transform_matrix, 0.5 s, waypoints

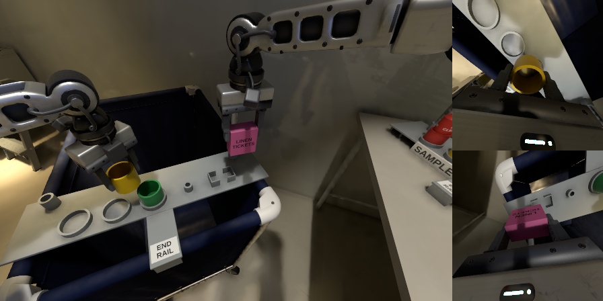R 485 -40 217, -1 0 -100, -26 96 0, 69. L 406 249 149, 0 0 -100, 87 -50 0, 59. Base. Head 0 42. Camera 124 0 485, 74 0 -67, 0 -100 0
right matrix: -0.964 -0.265 -0.005 0.485 -0.265 0.964 -0.004 -0.040 0.006 -0.003 -1.000 0.217; gripper: 0.069
left matrix: 0.499 0.867 0.001 0.406 0.867 -0.499 0.000 0.249 0.001 0.001 -1.000 0.149; gripper: 0.059
base: 0.000 0.000 0.000
head: -0.001 0.733

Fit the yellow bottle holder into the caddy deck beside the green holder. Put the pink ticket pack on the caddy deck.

right matrix: -0.964 -0.265 -0.005 0.485 -0.265 0.964 -0.003 -0.041 0.005 -0.001 -1.000 0.217; gripper: 0.066
left matrix: 0.499 0.867 0.001 0.407 0.867 -0.499 0.001 0.248 0.002 0.000 -1.000 0.149; gripper: 0.054
base: 0.000 0.000 0.114
